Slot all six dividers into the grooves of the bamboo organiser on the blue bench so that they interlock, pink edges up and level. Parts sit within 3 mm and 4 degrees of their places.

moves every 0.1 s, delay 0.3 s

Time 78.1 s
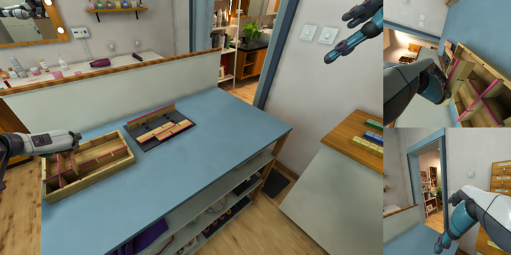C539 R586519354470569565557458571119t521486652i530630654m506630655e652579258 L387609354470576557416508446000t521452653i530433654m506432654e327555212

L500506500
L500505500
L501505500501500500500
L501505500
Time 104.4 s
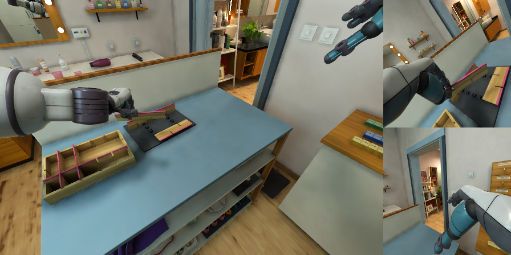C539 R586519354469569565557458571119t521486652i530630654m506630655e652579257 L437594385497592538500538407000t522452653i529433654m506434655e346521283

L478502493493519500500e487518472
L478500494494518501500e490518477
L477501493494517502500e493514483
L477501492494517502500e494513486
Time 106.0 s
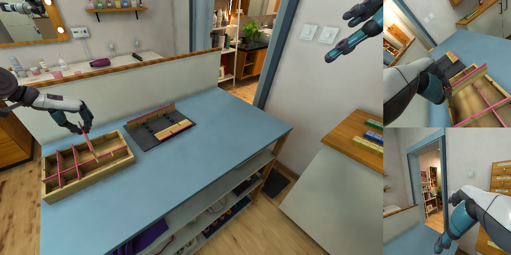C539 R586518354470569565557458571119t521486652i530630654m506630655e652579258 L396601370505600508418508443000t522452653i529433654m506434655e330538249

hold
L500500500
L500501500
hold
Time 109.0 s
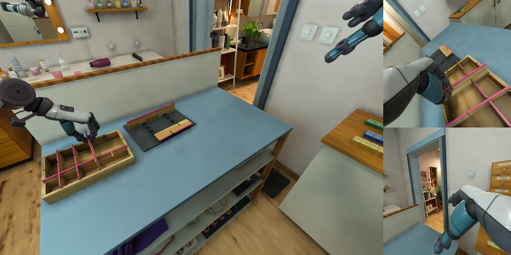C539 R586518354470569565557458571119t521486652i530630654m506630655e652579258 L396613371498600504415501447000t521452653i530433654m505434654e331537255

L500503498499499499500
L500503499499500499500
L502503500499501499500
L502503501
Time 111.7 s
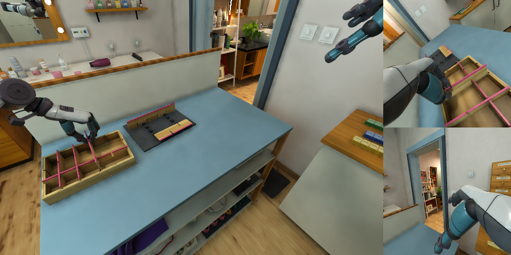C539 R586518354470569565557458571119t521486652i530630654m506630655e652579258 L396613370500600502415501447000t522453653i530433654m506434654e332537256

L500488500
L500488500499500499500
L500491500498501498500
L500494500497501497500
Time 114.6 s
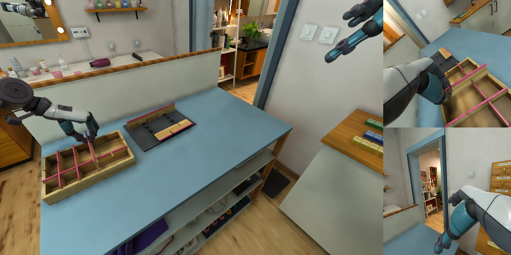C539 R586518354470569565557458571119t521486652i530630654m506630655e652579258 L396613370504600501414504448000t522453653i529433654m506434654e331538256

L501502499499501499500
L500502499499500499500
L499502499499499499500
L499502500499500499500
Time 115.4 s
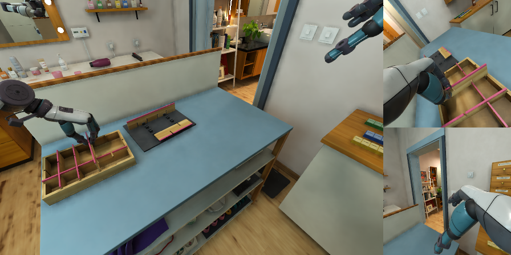C539 R586518354470569565557458571119t521486652i530630654m506630655e652579258 L396614369505600499415504448000t522453653i529433654m506434654e332538256

L499503501
L499502500500500499500
hold
L500500500
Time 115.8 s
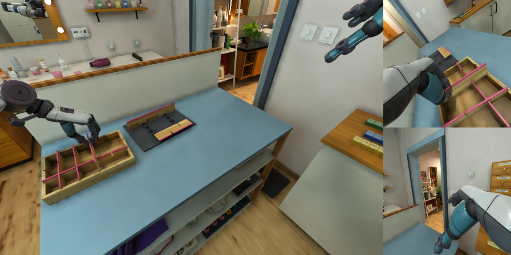C539 R586518354470569565557458571119t521486652i530630654m506630655e652579258 L396615370505600498415503448000t522453653i529433654m506434654e332538257

hold
hold
L500499500
L500498500
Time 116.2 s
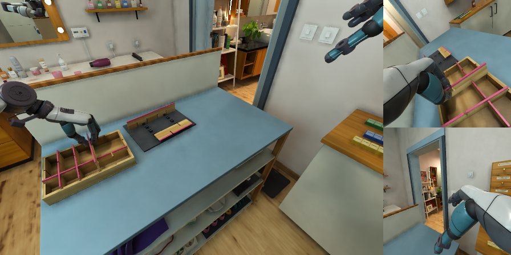C539 R586518354470569565557458571119t521486652i530630654m506630655e652579258 L396616370506600498415504448000t522453653i529433654m506434655e332538258

L500495500
L500492500
L500489500
L500487499
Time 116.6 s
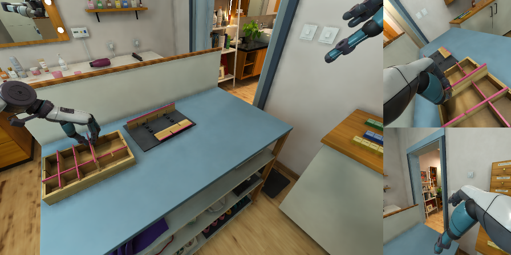C539 R586518354470569565557458571119t521486652i530630654m506630655e652579258 L396615370506600498415504448000t522453653i529433654m506434655e332538257

L500488499501500501500
L500489499503500502500
L500491499504500502500
L500493499504499501500
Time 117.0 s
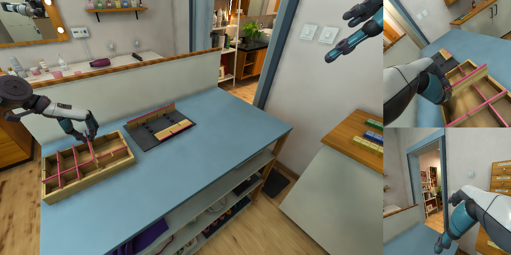C539 R586518354470569565557458571119t521486652i530630654m506630655e652579258 L396610370506600498415504448000t522453653i529433654m506434655e332538256

L500495499503499501500
L500496500502500501500
hold
hold
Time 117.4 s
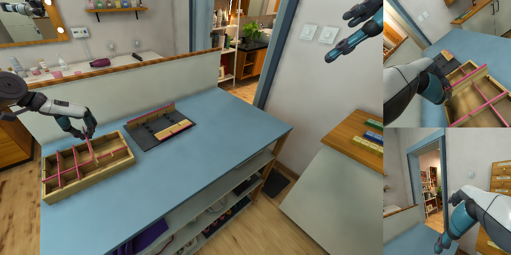C539 R586518354470569565557458571119t521486652i530630654m506630655e652579258 L396607370503600504415505447000t522453653i529433654m506434655e331538253

hold
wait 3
L499502500499500499500
L499504500
L500506500
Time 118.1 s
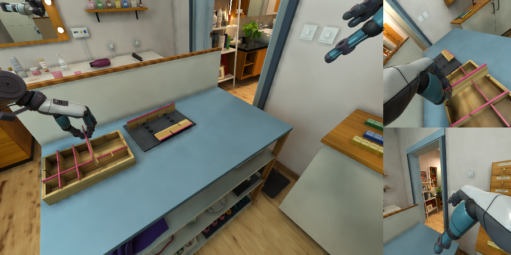C539 R586518354470569565557458571119t521486652i530630654m506630655e652579258 L396606370503600505415505448000t522453653i529433654m506434655e330538253

L500506500
L500506500
L500505500
L500505500e499498501
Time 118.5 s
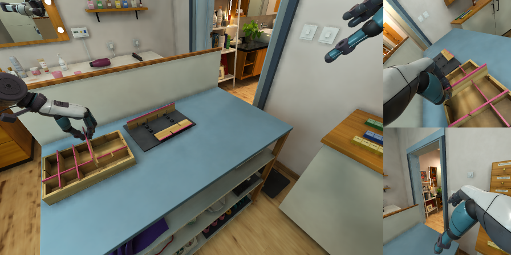C539 R586518354470569565557458571119t521486652i530630654m506630655e652579258 L396608370503600504415505448000t522453653i529433654m506434655e331538253

L500506500e499498501
L501505500e500498501
L500505500
L500504500
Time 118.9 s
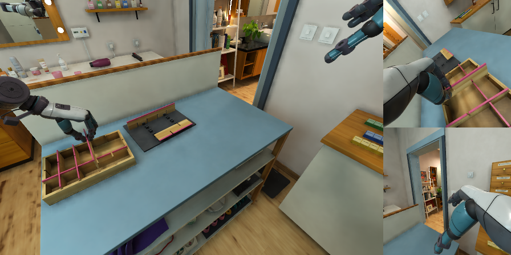C539 R586518354470569565557458571119t521486652i530630654m506630655e652579258 L396611370504600504415505448000t522453653i529433654m506434655e331538253

L499503499
L500501499501500501500
L501501500
L501501500
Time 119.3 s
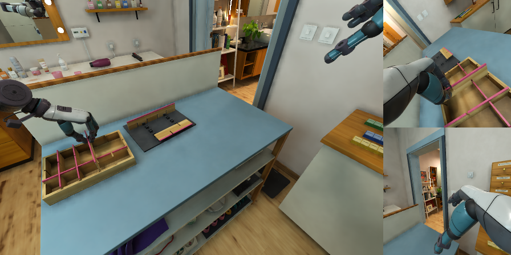C539 R586519354470569565557458571119t521486652i530630654m506630655e652579258 L396613370503600504415505448000t522453653i529433654m506434654e331538254

L501501499
L501502498
L501502499499500499500
L500502499
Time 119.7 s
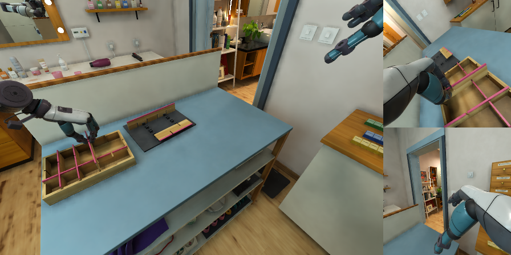C539 R586519354470569565557458571119t521486652i530630654m506630655e652579258 L396613370502600505415505448000t522453653i529433654m506434654e331538254

L499502499499499499500
L499502500
L501502501499501499500
L501502502
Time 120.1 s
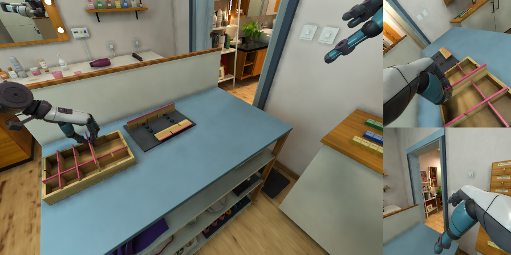C539 R586519354470569565557458571119t521486652i530630654m506630655e652579258 L396614369503600504415505447000t521453653i529433654m506434654e331538254

L500503502
L498503501499500500500
L498503500
L499503500499499499500
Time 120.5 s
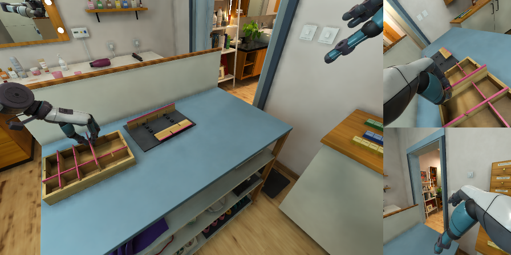C539 R586519354470569565557458571119t521486652i530630654m506630655e652579258 L396615370505600503415505448000t521453653i529433654m506434654e331538255

hold
L500500500500500500500
hold
hold
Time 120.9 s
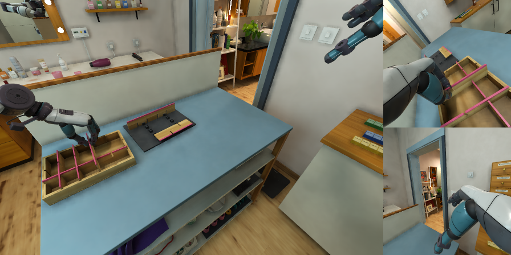C539 R586519354470569565557458571119t521486652i530630654m506630655e652579258 L396616370505600502415505447000t521453653i529433654m506434655e331538255

L500503500499500501500
L500507500498499501500
L500509500
L500510500
L500510500
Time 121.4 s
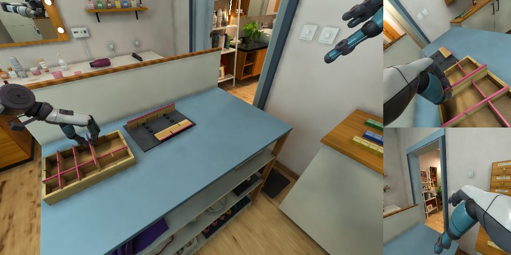C539 R586518354470569565557458571119t521486652i530630654m506630655e652579258 L396617370505600502415505447000t521453653i529433654m506434655e331538256

L500509500
L500507500
L500506500
L500505500
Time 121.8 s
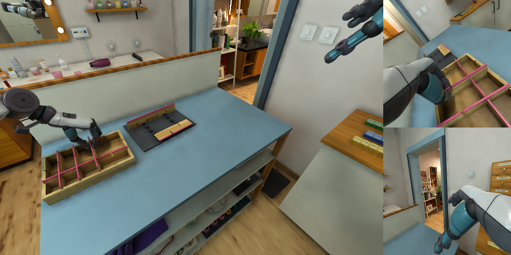C539 R586519354470569565557458571119t521486652i530630654m506630655e652579258 L396621370504600500416504446000t521453653i529433654m506434655e332539257

L500503500
L500502500
hold
hold
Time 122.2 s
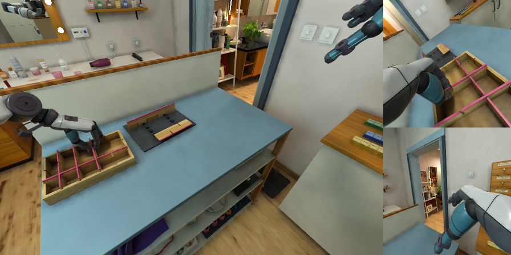C539 R586519354470569565557458571119t521486652i530630654m506630655e652579258 L396624370504600500416504446000t521453653i529433654m506434655e332539258

L499500500t501492498i500506498m500504498
Lt500499500i500501500m500501500
L500499500t500501500i500499500m500499500
hold
L500499500t500500499i500499499m500499499
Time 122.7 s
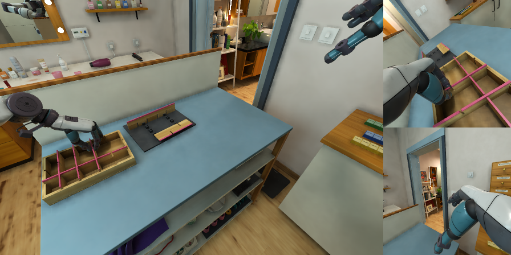C539 R586519354470569565557458571119t521486652i530630654m506630655e652579258 L396624370504600500416504446000t521453653i529433654m506434655e332539258

L500498500t500501500m500499500
L500493500t500505500i500495500m500495500
L501487500t500510500i500490500m500489500
L505479502t500511500i500488501m500487500
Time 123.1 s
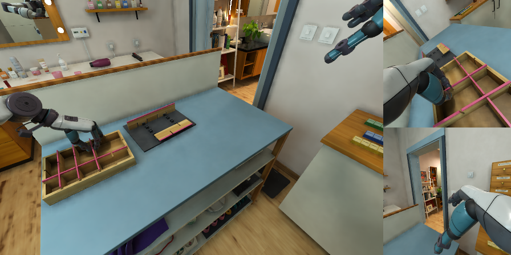C539 R586519354470569565557458571119t521486652i530630654m506630655e652579258 L396624370504600500416504446002t521455653i529431654m506432655e332539258

L512473505500502501500t500512501i500488501m500487500
L525470511500509501500t500511500i500489500m500489500
L538471517500517501500t500511500i501489500m500489500
L548478522500523501500t500511500i501489500m500489500
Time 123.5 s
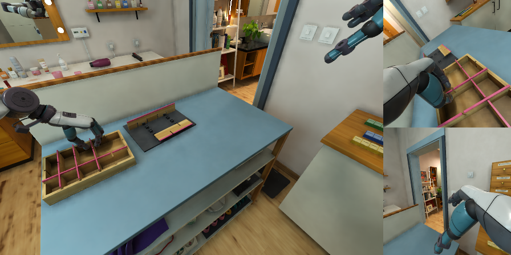C539 R586518354470569565557458571119t521486652i530630654m506630655e652579258 L397618370504600500416504446021t521463653i529422654m506422655e332538257

L553485524499527501500t500511500i500489500m500489500e531484561
L554491525499529501500t500509500i500491500m500491500e539485564
L553494525500531500500t500505500e545491562
L553497524501531500500e550495562
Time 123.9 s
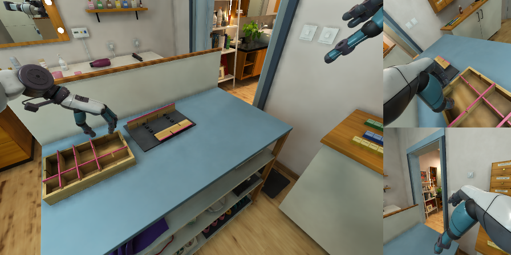C539 R586518354470569565557458571119t521486652i530630654m506630655e652579258 L412606377503600500406503467049t521477653i530408655m506408655e338534272

L553499524501531501500e556497560
L553500524501531501500e561500557
L554500524500531501500e566503552
L554502524501529501500e569505547
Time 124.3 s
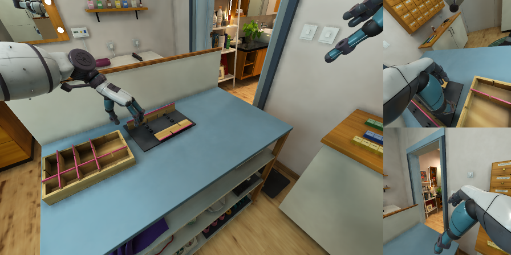C539 R586518354470569565557458571119t521486652i530630654m506630655e652578258 L436603387502600500401502513066t521485653i530399655m506399655e357529299

L553505524501526501500e573505542
L546510520501521501500
L538513516501516501500
L525514512501510501500
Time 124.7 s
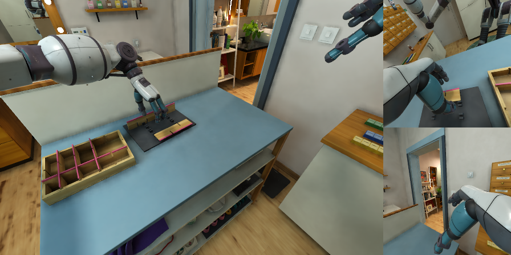C539 R586518354470569565557458571119t521486652i530630654m506630655e652578258 L460604397502600500417501556066t521486653i530399655m506399655e385530322

L514512508501504501500
L506510504501501501500
L502507501
L501504500
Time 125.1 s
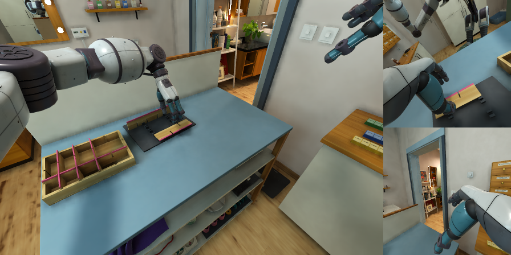C539 R586519354470569565557458571119t521486652i530630654m506630655e651578258 L477609405501600500435501576066t521486653i530399655m506399655e410535333

hold
hold
hold
hold
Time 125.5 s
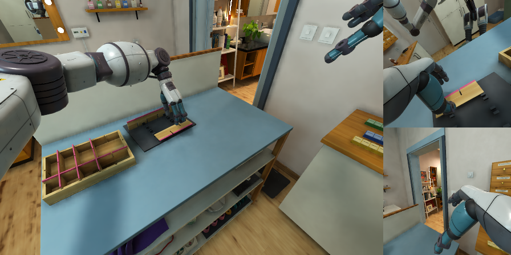C539 R586518354470569565557458571119t521486652i530630654m506630655e652579258 L479612406501600501436500576066t521486653i530399655m506399655e413537334

L499502500
L500505500e501499500
L500510500501500501500
L501514500503500501500
L500519500503499502500
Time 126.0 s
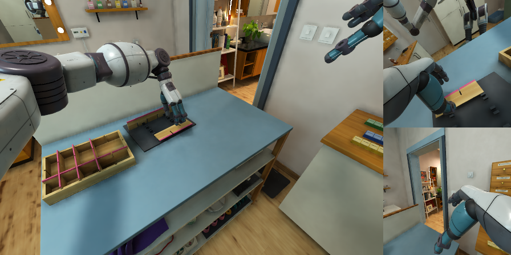C539 R586518354470569565557458571119t521486652i530630654m506630655e652579258 L478613406500600501435500576066t521486653i530399655m506399655e413538334

L500521500503499502500
L501519500503499502500e499503500
L500516500503499502500e499501500
L500510500502500501500
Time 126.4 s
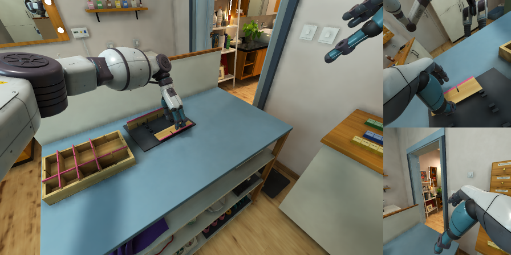C539 R586518354470569565557458571119t521486652i530630654m506630655e652579258 L479620406498600504435495576066t521486653i530399655m506399655e412539334

L500506500
hold
hold
hold
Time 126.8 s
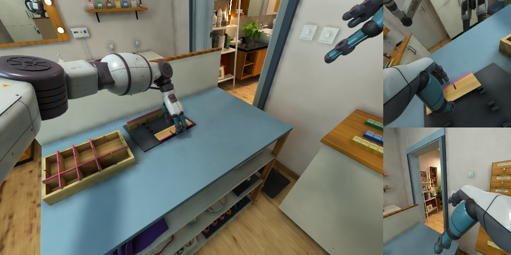C539 R586519354470569565557458571119t521486652i530630654m506630655e652579258 L478626406496600508435491575066t521486653i530399655m506399655e412541334

L500500500
hold
L500502500
L500504500
L500505501
L500504501
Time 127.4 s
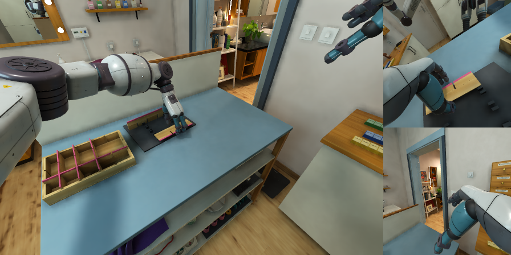C539 R586519354470569565557458571119t521486652i530630654m506630655e652579258 L478627406496600508435492575066t521486653i530399655m506399655e412541334

L500503500
L500503500
L500503501
L500503501
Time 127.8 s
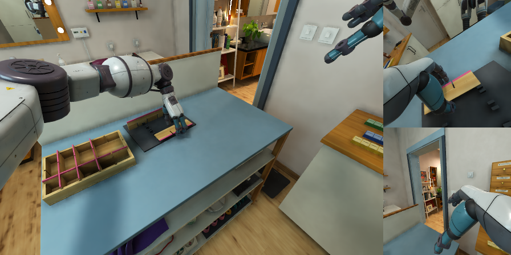C539 R586519354470569565557458571119t521486652i530630654m506630655e652579258 L478629406496600507435492575066t521486653i530399655m506399655e413542334

L500503500
L500503500
hold
L500501500
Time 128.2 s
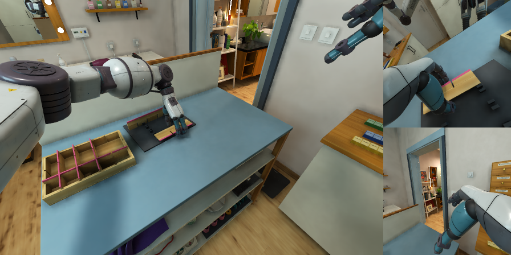C539 R586519354470569565557458571119t521486652i530630654m506630655e652579258 L478630407496600507435492575066t521486653i530399655m506399655e413543334

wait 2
Lt500496500i500502500m500502500
Lt500493500i500505500m500505500
Li500505500m500505500
Lt500495500i500505500m500505500
Lt500496500i500505500m500505500
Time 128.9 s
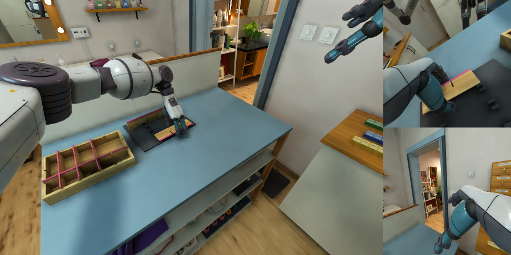C539 R586519354470569565557458571119t521486652i530630654m506630655e652579258 L478631407496600508435492575065t521485653i530399655m506399655e413544334

Li500505500m500505500
Lt500501500i500501500m500501500
Lt500497499i500502499
Lt501492499i500504499m500502499
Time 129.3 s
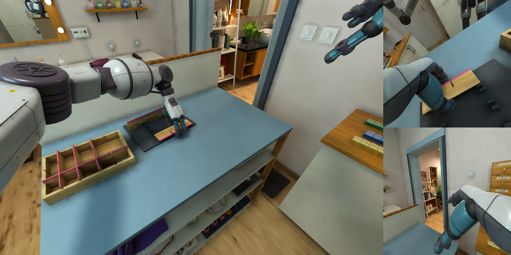C539 R586519354470569565557458571119t521486652i530630654m506630655e652579258 L478631407496600508435492575052t521478653i530406655m506406655e413544334

Lt501489499i500506499m500503499
hold
Lt500492499i500506500m500504500
Lt500494499i500505500m500505500
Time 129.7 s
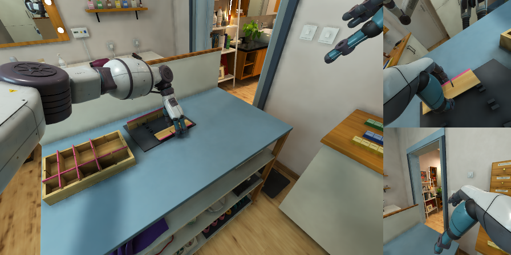C539 R586519354470569565557458571119t521486652i530630654m506630655e652579258 L478631407496600508435492575050t521477653i530407654m506407654e413544334

Lt500495499i500505499m500505499
Lt500495499i500504499m500504499
Li500504500m500504500
Lt500497500
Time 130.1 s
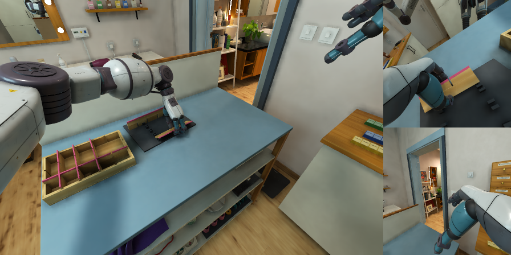C539 R586519354470569565557458571119t521486652i530630654m506630655e652579258 L478631407496600508435492575031t522466652i530416654m506412654e413544334

Lt500497500i500502500m500503500
Lt500496500i500503500m500503500
Li500503500m500503500
Lt500499500
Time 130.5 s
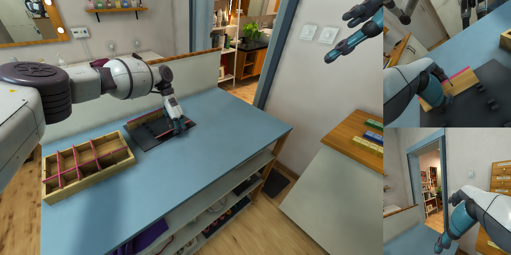C539 R586519354470569565557458571119t521486652i530630654m506630655e652579258 L478631407496600508435492575023t522462651i530420653m506417654e413544334

Lt500501500i500500501
Lm500501500
hold
Lt500498500i500501499m500501500
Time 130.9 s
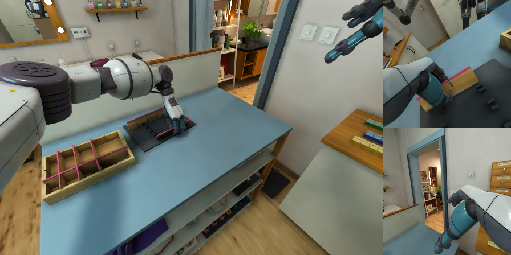C539 R586519354470569565557458571119t521486652i530630654m506630655e652579258 L478631407496600508435492575018t522460651i530423653m506420654e413544334

Lt500497500i500502499m500502500
Li500502499
Lt500499500i500501500m500501500
hold
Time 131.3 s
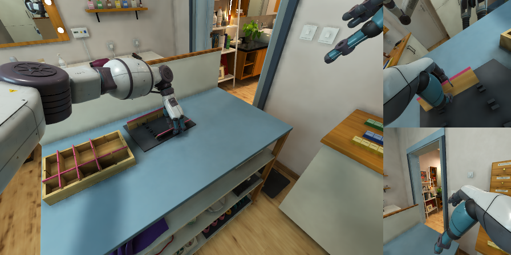C539 R586519354470569565557458571119t521486652i530630654m506630655e652579258 L478631407496600508435492575018t522460652i530423654m506421654e413544334

Lt500499500
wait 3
Lm500501500
hold
hold
Lt500498500i500501500
hold
hold
Lt500498500i500501500m500501500
hold
hold
Lt500497499i500501500
Lm500501500
hold
hold
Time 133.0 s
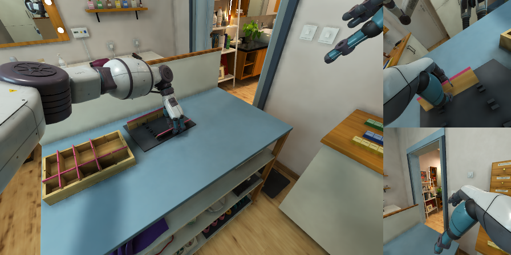C539 R586519354470569565557458571119t521486652i530630654m506630655e652579258 L478631407496600508435491575013t522459652i530426653m506424654e413544334

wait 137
L499500501
L498499503t500499500i500499500m500499500
L498498502501500499500t499501501i500497501m500498501
L499497501502500498500t499504501i500496501m500497501
L498496500503501497500t499504501i500496501
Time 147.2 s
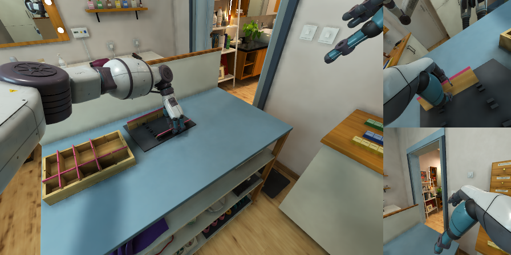C539 R586519354470569565557458571119t521486652i530630654m506630655e652579258 L478631407496600508435492575012t522458652i530427653m506425654e413544334

L498495500504501497500
L497494500505501496500i500499500
L498494500505501496500t500501500
L498494500504500496500
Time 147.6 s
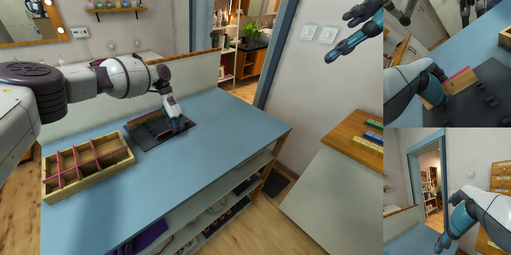C539 R586519354470569565557458571119t521486652i530630654m506630655e652579258 L478629408499599511435491575018t521461653i530422655m506422654e411543334

L499494500504500496500
L498495500504501496500
L498496500503501497500
L499497500502501498500
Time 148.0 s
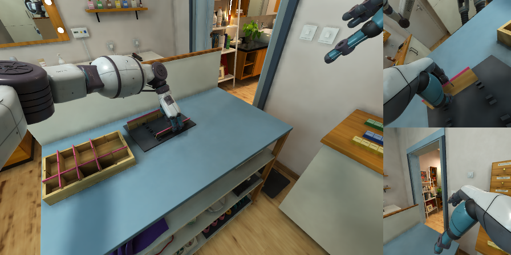C539 R586519354470569565557458571119t521486652i530630654m506630655e652579258 L477626408505598518435489575020t521462653i530422654m506422654e404542331

L499498501502500498500
hold
hold
L501500499
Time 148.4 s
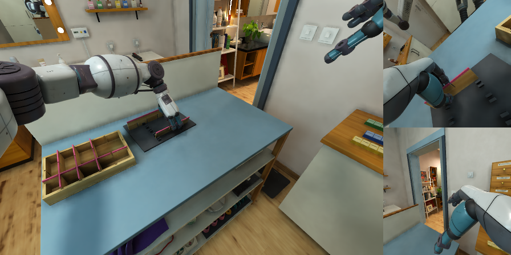C539 R586519354470569565557458571119t521486652i530630654m506630655e652579258 L477625408509597523435488575020t521462653i530422654m506422654e400541330

hold
hold
Lt500499500i500501500m500502500
Lt500495500i500504500m500505500
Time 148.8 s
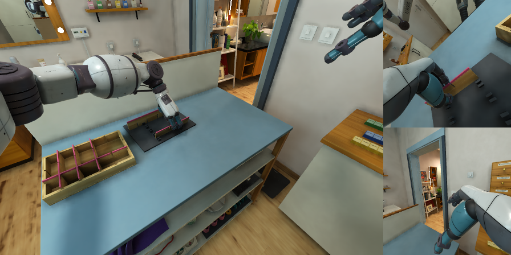C539 R586519354470569565557458571119t521486652i530630654m506630655e652579258 L477625408509597523435488575020t521462653i530422654m506422654e398542329

hold
Lt500496500i500505500m500505500
Lt500496500i500505500m500505500
Lt500496500i500505500m500505500
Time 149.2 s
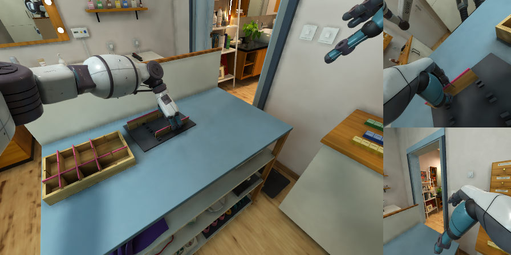C539 R586519354470569565557458571119t521486652i530630654m506630655e652579258 L477625408509597523435488575015t521460653i530424655m506425655e398542329

Lt500496500i500505500m500505500
Lt500496500i500505500m500505500
Lt500500499m500501500
Lt501493497i500503498m500502498
